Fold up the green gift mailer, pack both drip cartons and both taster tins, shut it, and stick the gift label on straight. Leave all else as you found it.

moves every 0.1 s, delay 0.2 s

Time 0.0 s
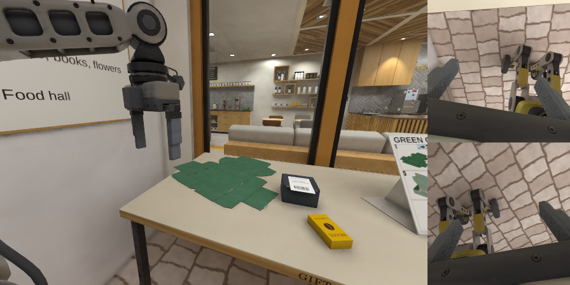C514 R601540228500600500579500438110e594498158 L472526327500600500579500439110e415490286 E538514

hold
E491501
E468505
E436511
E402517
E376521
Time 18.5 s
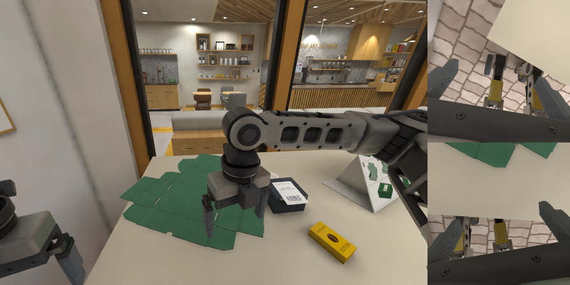C525 R513577311500600500592500538110e582528317 L434577279500600500592500538110e380528228 E478524

R499500500 B500500453
L500500499 B500500463
B500500473
B500500485
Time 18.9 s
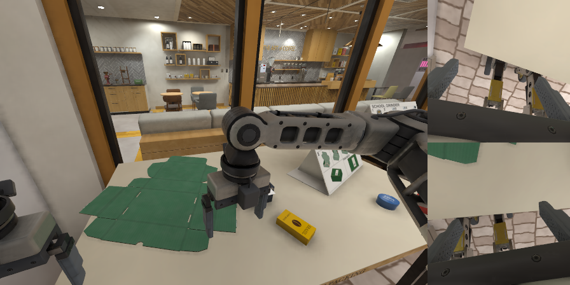C525 R513577311500600500592500538110e583528316 L434577279500600500592500538110e380528229 E478524

R499500500 L499500500
hold
hold
hold
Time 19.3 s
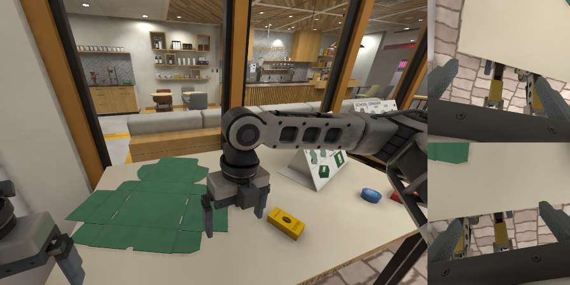C525 R513577311500600500592500538110e585528315 L434577278500600500592500538110e380528231 E478524

E501501
E517512
E545532
E576554
E593566
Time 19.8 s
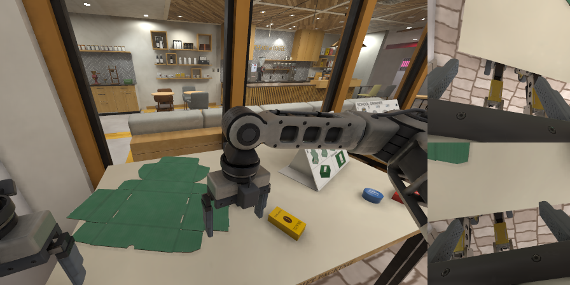C525 R514577311500600500593500537110e586528314 L435577279500600500593500537110e380528233 E479524

E588562
E562543
hold
hold
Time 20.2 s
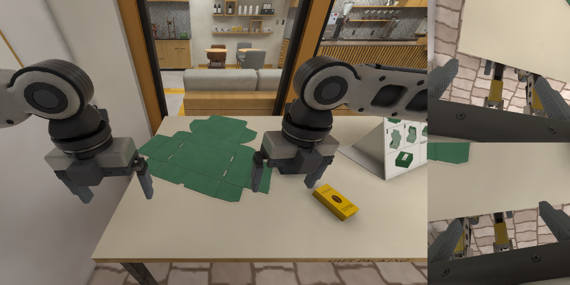C539 R542571303500600500600500504110e611522282 L457571300500600500600500504110e390522274 E498538

hold
hold
hold
hold
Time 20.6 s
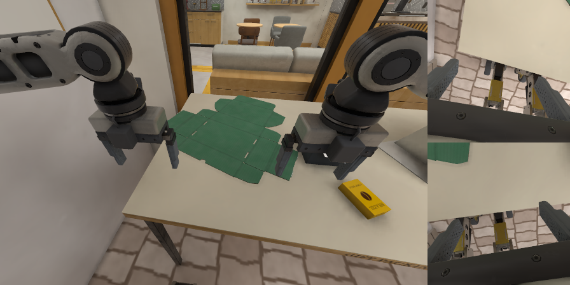C544 R550569299500600500600500492110e616520270 L466569306500600500600500492110e396520288 E505543

R495508521504505499478 L505505522503504499484
R489515542509511497460 L510511545506508498469
R487519552510513496474 L512514555507509498500
R487518552511513497474 L512513554508509497484
R487517551511513497500e474503524 L513513554508509497500e516506513
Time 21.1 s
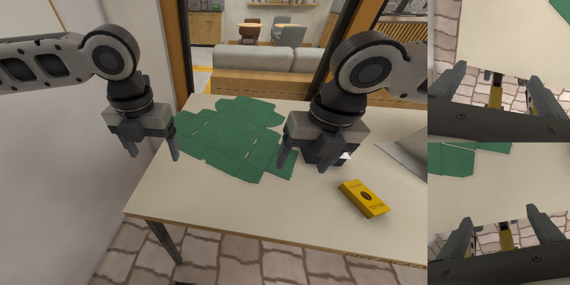C543 R548572307502600506599499484070e613521275 L468571315502600504599499487079e398522291 E505543

R487517551511513496478e472503524 L513513554508509497484e519504513
R488518551511512496500e471505522 L513513554508509498500
R488518551511512497478 L513513554509510497484
R488517551512513497500 L513512555509510497500
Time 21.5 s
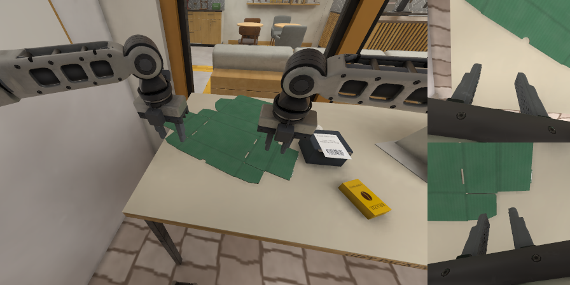C544 R543580329510598519594497465022e601523286 L473577338507599514596497474047e406524296 E505543

R488516547511512497500 L513512555508509497485
R492510530507507498500 L513512554508509497500
L513512554509509497484
L514512553509509498500e536510512
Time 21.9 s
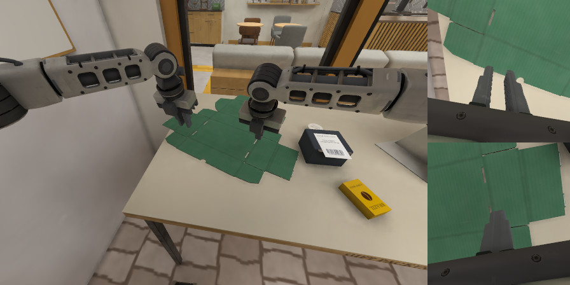C544 R538587350519593531586499449000e587527294 L478582361513596523592497460016e416529302 E505543

L513511550508509498500e539510510
L508507532505506498500e527508506
L503503512e510502502
Le501500500
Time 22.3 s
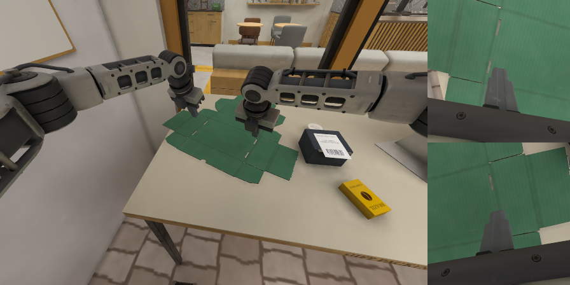C544 R537588353521592533585500447000e585528295 L483588383519593531586500448000e431534307 E505543

hold
hold
hold
hold
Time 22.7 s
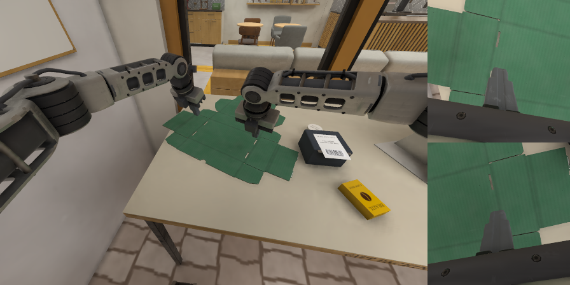C544 R537589353520592533585500447000e585528295 L484589386521592533584500447000e434536308 E505543

R497520500 L497520499
R494540500 L494540498501499500500
R494546500 L493545498
R496537499500499500500e493516502 L495536498500499500500
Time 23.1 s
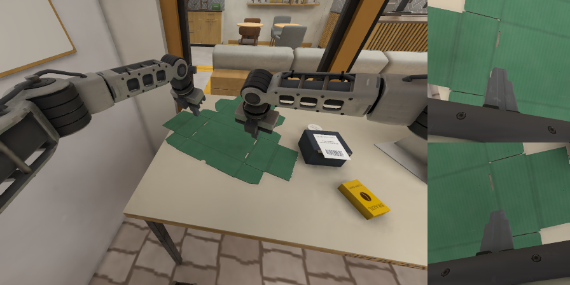C543 R536592353520592533585500447000e584530296 L484592386521592533585500447000e433537308 E505543

R499528499 L498528499
R499521500 L500522500e505508500
R500512500 L500512500
R500505500
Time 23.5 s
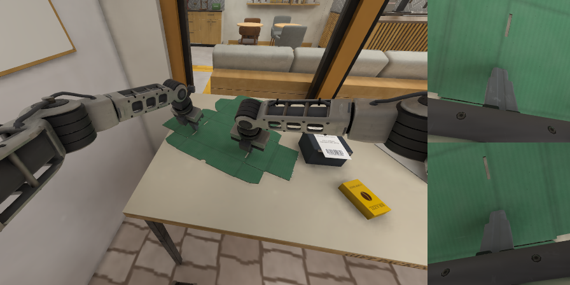C544 R535608353521592533585500448000e581537296 L482608385520592533585500448000e433545307 E505543

hold
hold
R499505493498497501500 L496506487498498501500
R498505486497495502500 L492506475497495502500
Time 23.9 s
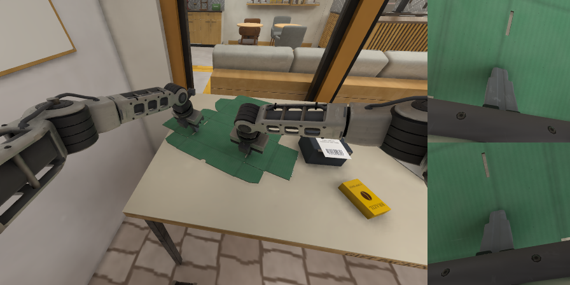C543 R535610353521592534585500448000e581539297 L482609386521592534585500448000e434545307 E505543

R498506481496494502500 L489507467495493502500
R498506479496493501500 L490507467495493502500
R498506480496493501500 L490507468495494502500
R498506480495494501500 L490507467494494502500
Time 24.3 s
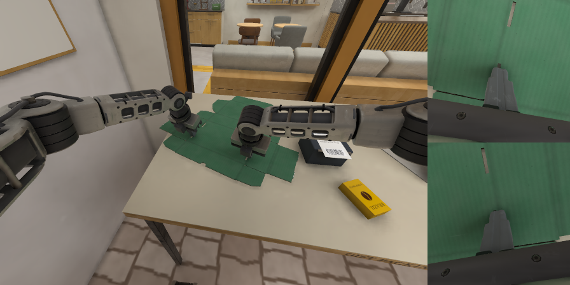C543 R534610348516593533589501454000e584538295 L479609377517593533589500454000e425544305 E505543

R497506480494494502500e508498497 L490507467494494503500e483496493
R497506479495493502500 L490507467494494503500e485495494
R498506480495493501500 L490507467494493502500e486496494
R497506480495493501500 L490507467494493502500
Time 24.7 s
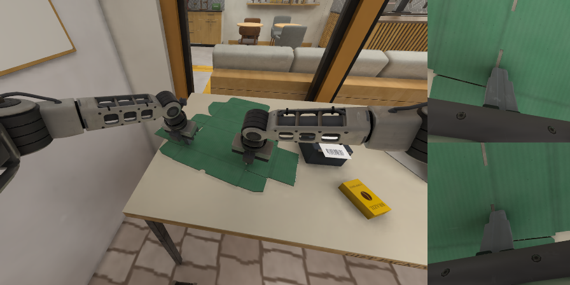C543 R533610341511595530593501462000e588538294 L475610364512594531593500462000e416542302 E505543

R497506480495494501500 L491507466494494502500
R497506480495494501500 L491507466494494502500
R496506480494493501500 L491506466494493502500
R496506480494493500500 L491506466494493502500
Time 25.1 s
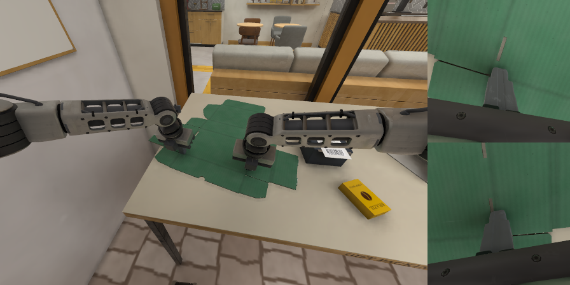C543 R532610334507596526596501471000e591537292 L472610352508596526596500471000e410540299 E505543

R496506479495493500500 L491506467495494501500
R496506480495493501500 L491506467495494501500
R496506480495494501500 L491507466494493501500e490499493
R496506480494494500500 L492507466494493501500
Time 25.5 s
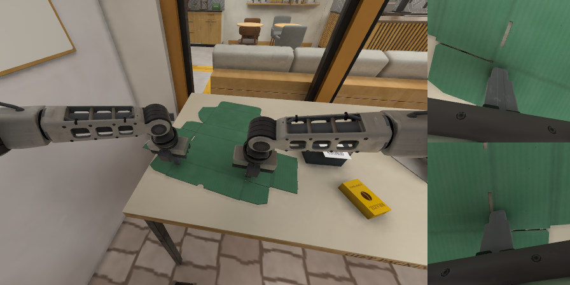C543 R530610327504598522598500481000e593537291 L469610339505598522598500480000e405540296 E505543

R496506479494493500500 L492506465495494501500
R495506481495493500500 L492506468495494501500
R497506487 L494506478
hold
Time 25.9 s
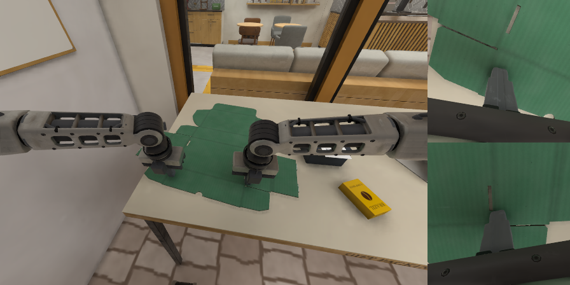C543 R528610320501599516599500490000e594537291 L467610326502599517599499490000e400539292 E505543

hold
hold
L501496508498504501500
L504488519499508501500
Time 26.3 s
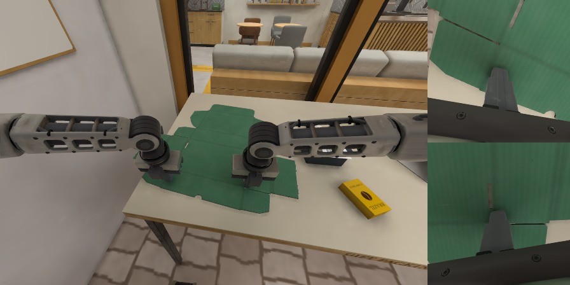C543 R528610318501599516600500492000e594538291 L466610323502599515600499492000e399540291 E505543

L508488531500512500500
R500505496 L508497532500513500500
L505509523500510500500
R500505496498499500500 L502516509e507505504
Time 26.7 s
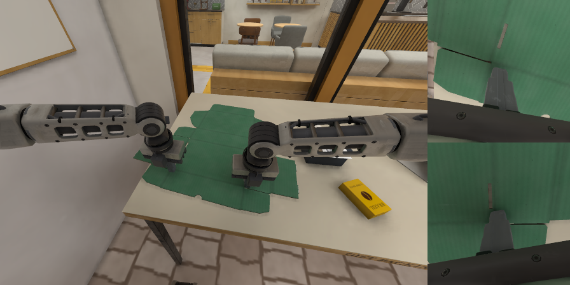C543 R528610318501599515600500492000e594538291 L468607332503599514598500479000e402538294 E505543

R502505493498497500500 L501513494500499500500e500501500
R503505490499494500500 L500506483500495500500e496501497
R505505489499493500500 L500506475499493500500e493502495
R505505488499493500500 L500506473499493500500e494504495
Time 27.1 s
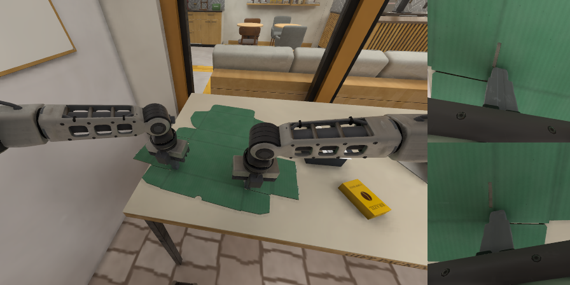C543 R528610317500599515600500495000e595538290 L469610335504599514597500475000e405539296 E505543

R505505488499493499500 L500506473499493500500e494504495
R505505489499493499500 L499506473498493500500
R505505489498493499500 L499506473498493500500
R505505489498494500500 L500506474498493501500
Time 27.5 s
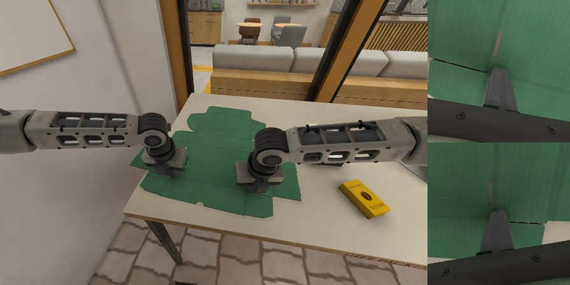C543 R529610313499599516600500505000e597537289 L469610325503599516599500484000e402540294 E505543

R504505492499496500500 L500506481
L500506490498498500500
hold
hold
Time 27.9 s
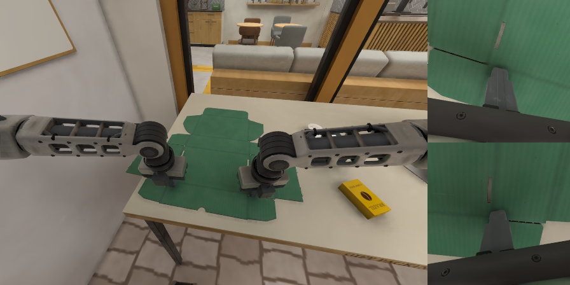C543 R530610311497599515599501512000e600537287 L469610318501599515600500492000e401540293 E505543

R505486499498501499500e503487499 L496487498
R512468501498502499500 L492470502498500501500
R525464507498505500500 L481467514498501500500
R539475510496508500500 L470477522497502500500
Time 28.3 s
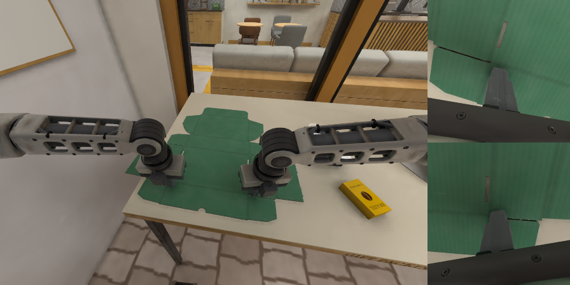C544 R532606310498599514599500511000e600535287 L468606318501599514600500492000e400539292 E505543

R547481514495509500500 L463484528496503501500
R549482514495509500500 L462486529496503501500
R549483514495510500500 L461486530497502501500e490491491
R548483514496510499500 L461486529497502501500e493492493
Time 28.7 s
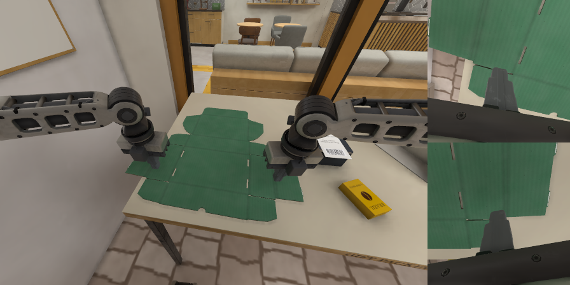C544 R549595315499600508600501500000e610529278 L455596327501600509599500489000e394534287 E505543

R548484514496510499500 L461486529496503501500
R545485513496509500500 L461487529496503501500
R529490508497505500500 L462487530497503501500
L464487528497502501500
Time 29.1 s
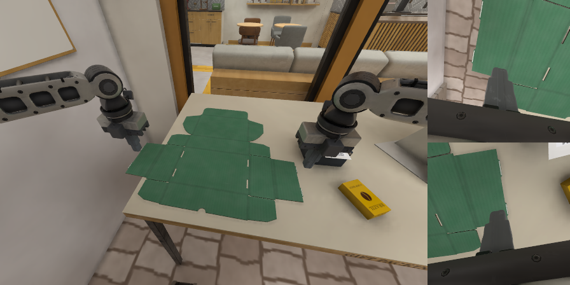C543 R569588321500600502599500485000e618527269 L438591340501600503599500485000e391532284 E505543

L477492517498501500500
hold
R500501500
hold
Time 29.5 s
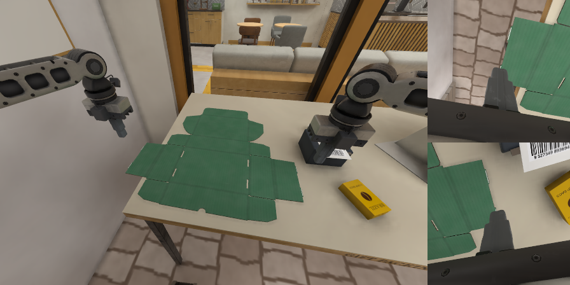C544 R574586322500600500599500483000e620526267 L426586349501600499598499483000e392530285 E505543

hold
hold
R501521500 L499521500e500504500
R503542500e499512502 L497542500e501511500
R503549500 L497549500
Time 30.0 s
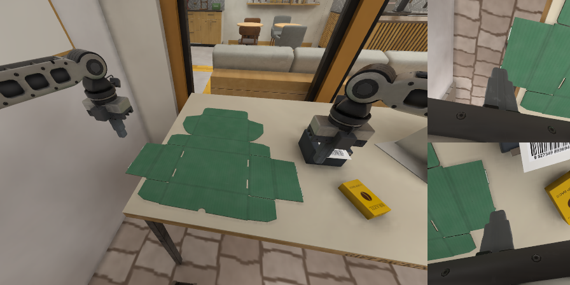C544 R574586323500600500599500483000e620526267 L426586349500600500598500483000e392531285 E505543

R502543500 L498544499
R500535500 L500535499
R499527500 L502527499
R498515500 L502514500
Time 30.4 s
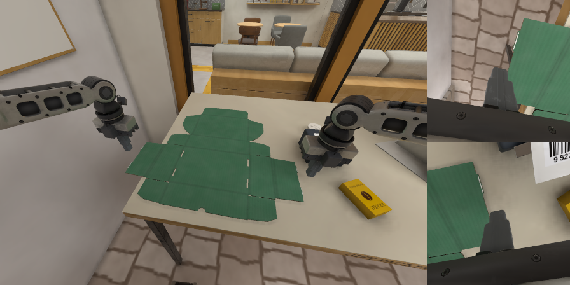C544 R575604323500600500599500483000e619532268 L425604349500600500598500483000e393536286 E505543

L500505499
L500500500
hold
hold
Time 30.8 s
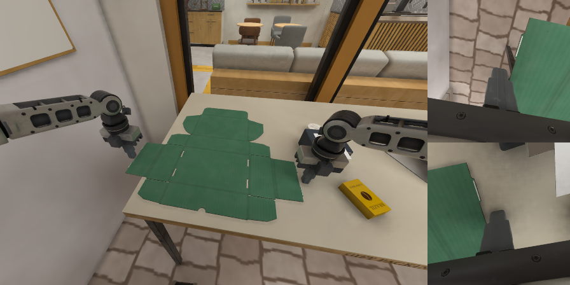C543 R575611323500600500599500483000e618535269 L426612348500600500598500483000e394539287 E505543

R498501500 L502500500
R496501501 L504500500
R491501502 L507500499
R488501502 L509500499
R491501501 L507500499
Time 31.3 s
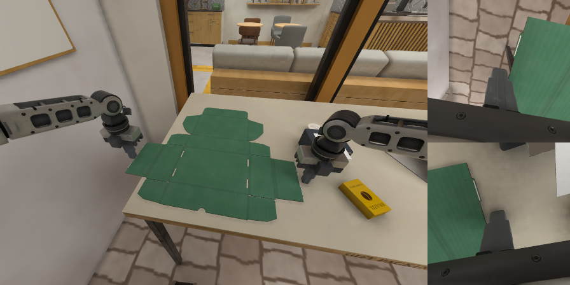C543 R574611323501600500599499483000e618535269 L427612348500600500598500483000e394539287 E505543

R494501501
R494498501 L504496499
R494493501 L504492500
R494489501 L505489500
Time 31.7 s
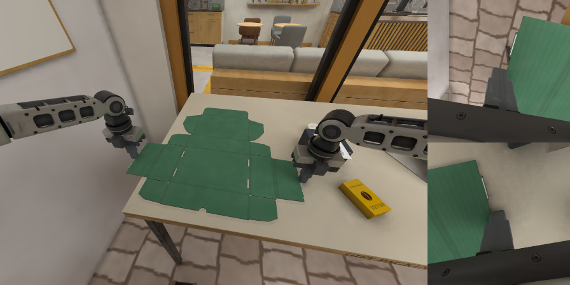C543 R573611323502600500598498483000e617535271 L428611348499600500599501483000e394539287 E505543

R493487501 L507488499
R492485501e499491502 L509487498
R490483501 L510485498
R488482502 L512483498
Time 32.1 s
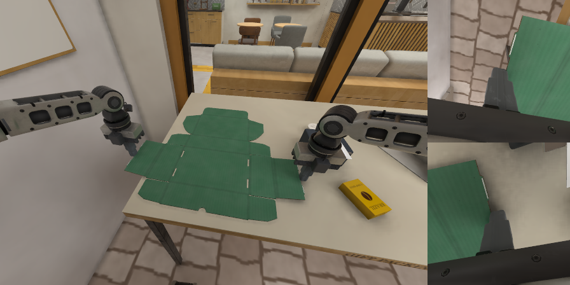C544 R572608323501600500598499482000e617534271 L429608348499600500599501483000e394538287 E505543

R486483502 L514484498
R484485503 L516486498
R482487503 L518489497e504492505
R480492503 L520493497e505494505
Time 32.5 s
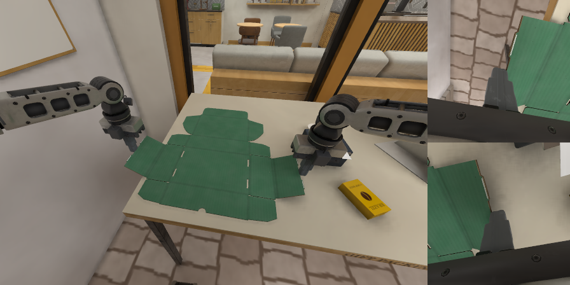C543 R569601324502600500598498482000e616531272 L431601347499600500599501483000e394535287 E505543

R480496503 L519497497
R485501502 L515501498
R495504501 L505504499
R509505498 L492505501
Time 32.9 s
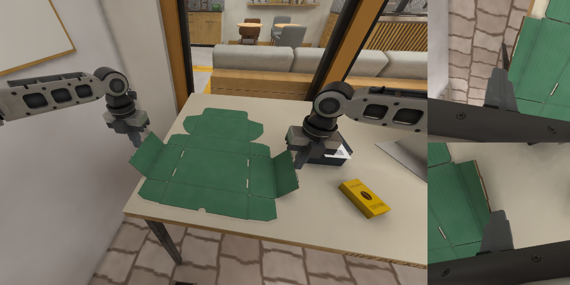C543 R563596325501600500598499482000e613529276 L438596347499600500598501483000e396532289 E505543

R519509496 L481510503
R524513495 L475513505
R524510497 L477511506
R518490507e504493494 L487490511501500500500
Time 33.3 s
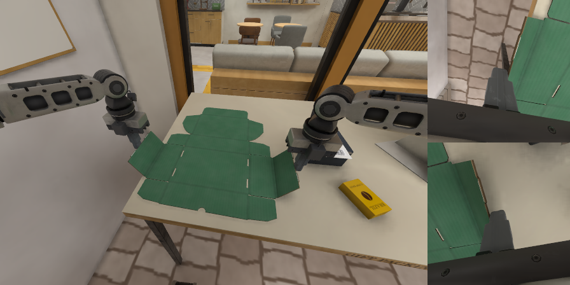C544 R566598324500600500598500483000e615530273 L435598347500600500598500483000e395533288 E505543

R509470518502500500500 L501469517502500500512
R499470530507500499500 L522470519507500499500
R493484539512500497500 L538485516511500498515
R488494546515500497500 L549495515514500498500
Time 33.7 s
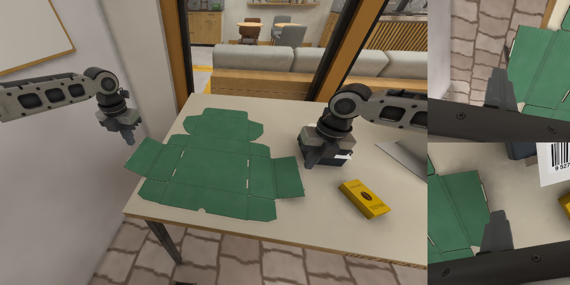C544 R573595327500600502599500483000e617529270 L430595352501600501598500482010e395533288 E505543

R485500548517500497500e482499520 L554500514515500497513e514499513
R484502549519500497500 L556501513516500497500
R484501549520500497500 L556501513517500497513
R485501549519500497500 L556501513516500497500
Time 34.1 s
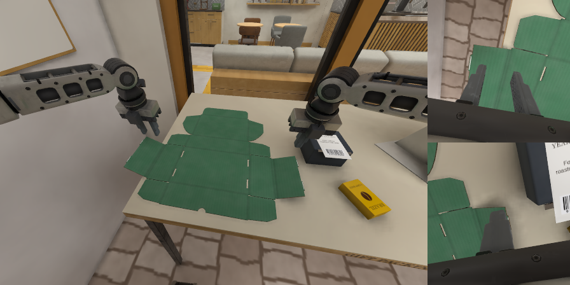C544 R568591345504598521599500483000e611528278 L449591358504598520598500483038e400532293 E505543

R486502549518500497500 L556500513516500497513
R490508548514500497500e475510519 L556501513516500496500e530505516
R495514547510500498500e471512520 L554502514516500496506e532504515
R501522546506500499500e468517519 L545506521513500498500
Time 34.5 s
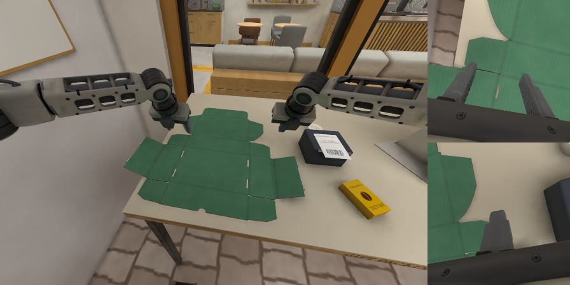C544 R562591366508588547599500483000e602530285 L473591364507590543599501483064e410534300 E505543

R505525542503500500500e467521516 L535513528510500498500
R504517526e478514509 L522522536
R501507508 L511526538502500500500
R501501501 L504517525
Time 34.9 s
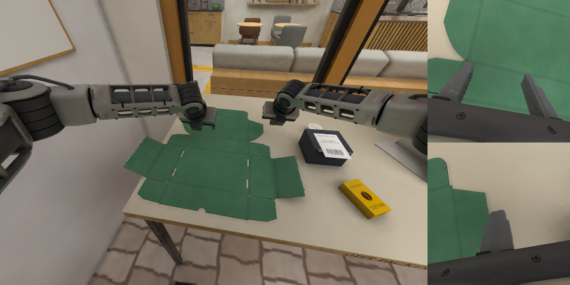C544 R561599386510583554599500483000e589537293 L493594373510580559599500483070e425537306 E505543

L500506510
hold
hold
hold
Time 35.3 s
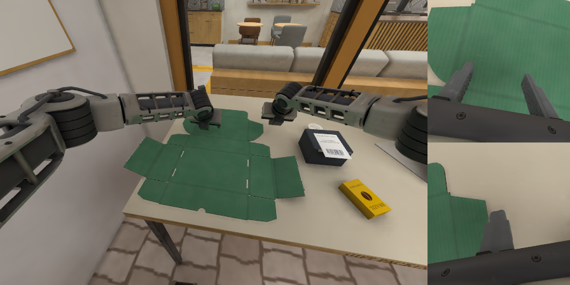C544 R562601388509583555599500483000e586538294 L496601384510579561599500483070e435542307 E505543

hold
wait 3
R499512501 L500515501
R498524501 L500528501
R498525501 L501529501
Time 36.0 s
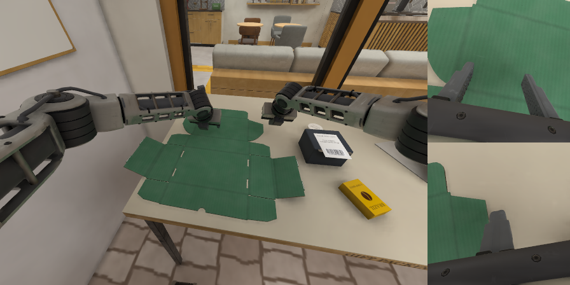C544 R562601388510583555599500483000e587538294 L496601384510579561599500483070e435542307 E505543

R498516501 L500518500
R497508501 L500511499
R496505501
R493503502
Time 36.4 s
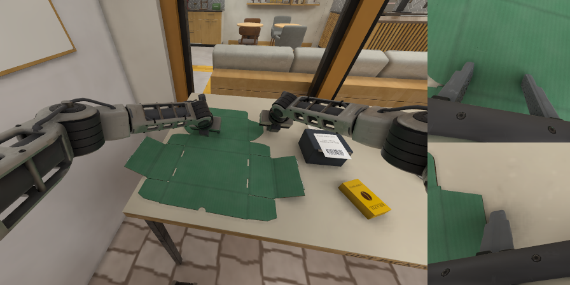C543 R561609388510583555599500483000e584543295 L496609385511578562599500483070e437547307 E505543

R489502502
R490502502
R495502502
R497498502
